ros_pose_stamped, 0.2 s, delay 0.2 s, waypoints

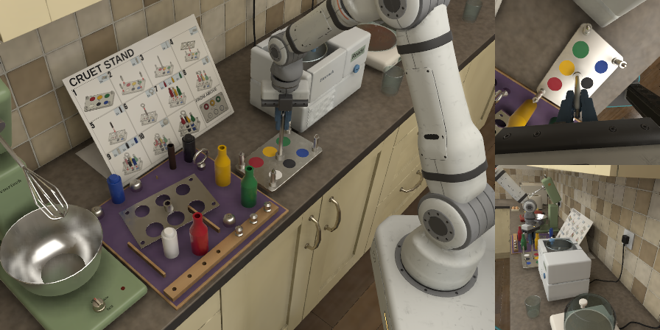R 364 -383 133, 0 0 -100, -100 -3 0, 10. Base. Camera 449 650 1011, 0 -71 -70, -100 -1 1
pose: {position: {x: 0.3641, y: -0.3829, z: 0.1327}, orientation: {x: 0.716, y: -0.698, z: -0.001, w: 0.000}}
gripper: {position: 0.0104}
base: {forward: 0.0000, left: 0.0000, turn_left: 0.000}

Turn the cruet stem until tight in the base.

pose: {position: {x: 0.3639, y: -0.3821, z: 0.1327}, orientation: {x: 0.716, y: -0.698, z: -0.003, w: 0.001}}
gripper: {position: 0.0384}
base: {forward: -0.0006, left: 0.0000, turn_left: 0.000}
